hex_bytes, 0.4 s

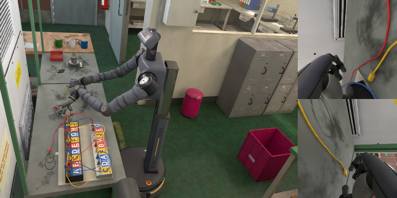R -488 1202 1842, -21 74 64, -97 -7 -24, 23, tips 16 21 106, 17 73 107, 6 43 74, -10 40 66, -21 39 60. L -440 1176 1395, 20 67 -71, 97 -7 21, 23, tips 16 -21 107, 16 -73 107, 6 -44 74, -10 -40 66, -21 -39 60. Base. Camera 1237, 8 55 83, 99 -14 0

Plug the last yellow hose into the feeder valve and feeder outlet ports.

620A459B49E0699744C2F8008008008008008008008008008008008008008008008CE89087D79B79B822C33800800800800800800800800800800800800800800800800800800
